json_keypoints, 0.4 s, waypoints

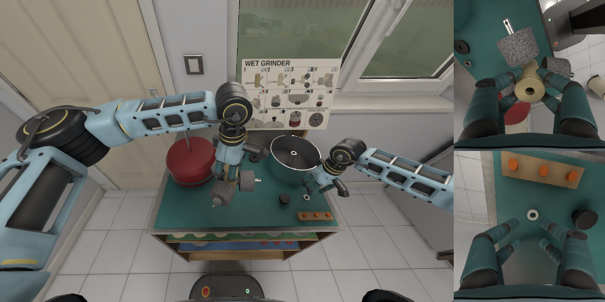R 435 -350 903, 4 1 -100, -17 99 0, 31, tips 19 -24 131, 19 24 131, -19 24 131, -19 -23 131. L 401 -16 1070, 0 0 -100, -91 41 0, 18, tips 19 18 130, 19 -17 130, -19 -16 130, -19 16 130. Base. Camera 137 -2 1443, 68 -1 -73, -1 -100 0
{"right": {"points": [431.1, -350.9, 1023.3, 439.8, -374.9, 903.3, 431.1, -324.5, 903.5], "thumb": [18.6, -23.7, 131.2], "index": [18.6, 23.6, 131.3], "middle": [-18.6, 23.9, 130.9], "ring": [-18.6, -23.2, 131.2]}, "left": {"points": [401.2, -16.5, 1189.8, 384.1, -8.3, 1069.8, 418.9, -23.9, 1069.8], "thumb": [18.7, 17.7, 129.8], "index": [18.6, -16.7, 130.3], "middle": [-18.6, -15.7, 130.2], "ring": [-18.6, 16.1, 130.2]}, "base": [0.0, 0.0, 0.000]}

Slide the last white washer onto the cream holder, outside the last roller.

{"right": {"points": [437.1, -342.1, 1018.3, 447.1, -365.8, 898.4, 438.4, -315.5, 898.6], "thumb": [18.6, -23.7, 131.1], "index": [18.6, 23.7, 131.3], "ring": [-18.6, -22.9, 131.1]}, "left": {"points": [399.8, -16.9, 1195.0, 389.7, -11.7, 1075.0, 410.7, -21.1, 1075.0], "thumb": [16.7, -8.1, 116.4], "index": [26.6, 22.2, 103.4], "middle": [-10.6, 21.5, 105.1], "ring": [-9.6, -20.9, 105.2]}, "base": [-0.1, -0.1, 0.000]}
